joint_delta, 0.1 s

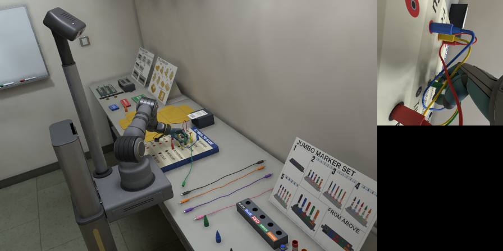R joints -50 69 21 73 88 -74 -108, 430 360 59, 36 -68 -64, 89 46 2, 1, tips 12 28 90, 16 47 92, 6 37 53. Torso joints 587. Base. Camera -114 -1189 981, 31 84 -45, 90 -41 -14

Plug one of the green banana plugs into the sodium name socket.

R508470489579445560520499t504518490i503482488m500500500 B500500500
